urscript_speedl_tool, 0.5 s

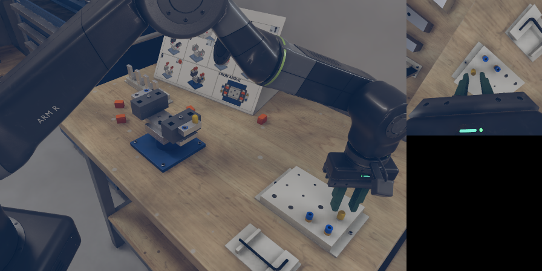R 279 514 416, -1 100 0, -100 -1 4, 26. Base. Camera 1386, 0 63 78, 100 1 0

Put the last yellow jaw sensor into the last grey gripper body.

speedl(in_tool([0.001, -0.003, 0.003, 0.00, 0.00, 0.00]), a=5)
rq_move(196)
set_base([0.000, 0.000, 0.000])
